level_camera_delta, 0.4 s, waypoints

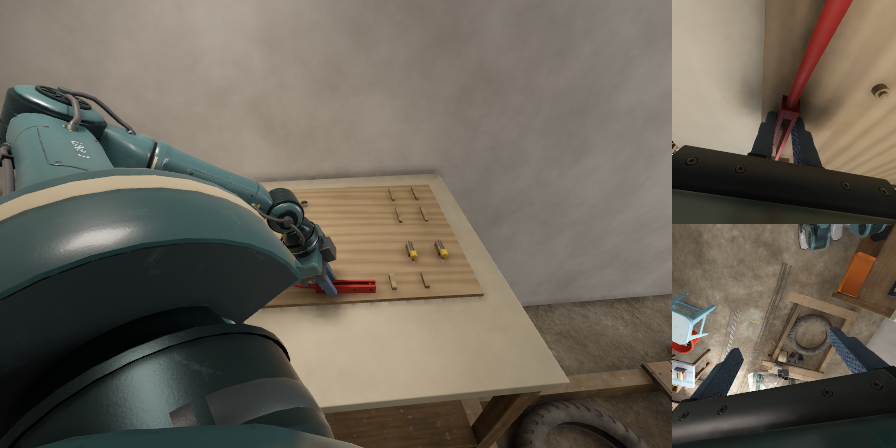R 489 188 -205, 0 100 0, -58 0 81, 110. L -11 528 434, 37 93 1, -1 0 100, 21. Base. Head 54 40. Camera 556, 0 64 76, 100 0 0

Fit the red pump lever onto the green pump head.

R500500500 L500493500500501500479 B500500500 E500500
